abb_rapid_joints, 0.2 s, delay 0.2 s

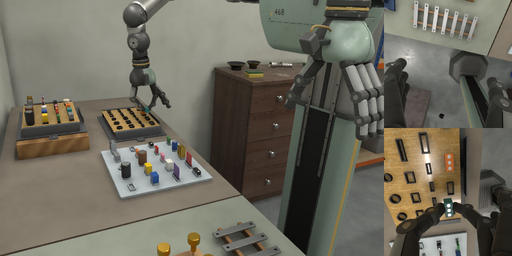R joints 93 73 -115 113 -72 -4 -43, 390 -406 77, -8 1 -100, -99 15 8, 7, tips 0 -12 144, 23 80 144, 0 12 146, -23 80 144. L joints 141 59 -134 131 -77 19 -115, 399 312 273, 0 1 -100, 0 -100 -1, 126, tips 0 76 145, 23 -74 147, 0 -74 147, -23 -74 147. Torso joints 791. Base. Camera 860 598 433, -52 -77 -37, -84 55 3
T_ROB_R: MoveAbsJ [93.3,73.4,-115.2,112.8,-72.2,-4.2,-43.1], vmax, fine, tool0;
T_ROB_R: g_MoveTo 6.5;
T_ROB_R: Set_thumb [0.0,-11.9,143.5];
T_ROB_R: Set_index [23.0,80.2,144.1];
T_ROB_R: Set_middle [0.0,12.3,146.0];
T_ROB_R: Set_ring [-23.0,80.3,144.1];
T_ROB_L: MoveAbsJ [140.5,59.5,-133.6,131.4,-76.6,18.6,-115.4], vmax, fine, tool0;
T_ROB_L: g_MoveTo 126.1;
T_ROB_L: Set_thumb [0.0,75.7,144.9];
T_ROB_L: Set_index [23.0,-74.1,146.5];
T_ROB_L: Set_middle [0.0,-74.1,146.5];
T_ROB_L: Set_ring [-23.0,-74.1,146.5];
Set_torso [791.4];
Set_base [0.0,0.0,0.0];

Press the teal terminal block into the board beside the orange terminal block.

T_ROB_R: MoveAbsJ [90.9,75.3,-116.2,111.5,-69.6,-5.7,-46.6], vmax, fine, tool0;
T_ROB_R: g_MoveTo 0.0;
T_ROB_R: Set_thumb [0.0,18.7,123.8];
T_ROB_R: Set_index [23.0,77.7,145.3];
T_ROB_R: Set_middle [0.0,-35.2,108.1];
T_ROB_R: Set_ring [-23.0,77.7,145.3];
T_ROB_L: MoveAbsJ [140.5,59.4,-133.6,131.3,-76.5,18.6,-115.4], vmax, fine, tool0;
Set_base [0.1,-0.1,0.0];
